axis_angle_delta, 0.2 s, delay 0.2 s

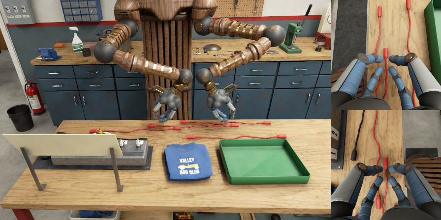R 527 -42 73, -1 -51 -86, -70 62 -36, 32, tips 0 -26 179, 25 0 179, 0 26 179, -26 0 179. L 533 347 74, 1 52 -85, 72 59 37, 32, tips 0 26 179, 25 0 179, 0 -25 179, -25 0 179. Base. Camera 1666 50 787, -86 -4 -51, -3 100 -3

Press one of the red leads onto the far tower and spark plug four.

right position: -0.1 -0.8 -0.7; rotation: -0.98 0.21 0.01 1.6; gripper: 3.1; thumb: 0.0 0.0 0.0; index: 0.0 0.0 0.0; middle: 0.0 0.0 0.0; ring: 0.0 0.0 0.0
left position: 0.0 0.8 -0.7; rotation: 1.00 0.02 0.00 1.1; gripper: 3.2; thumb: 0.0 0.0 -0.1; index: 0.0 0.0 0.0; middle: 0.0 0.0 0.0; ring: 0.0 0.0 0.0
base: 0.0 0.0 0.0
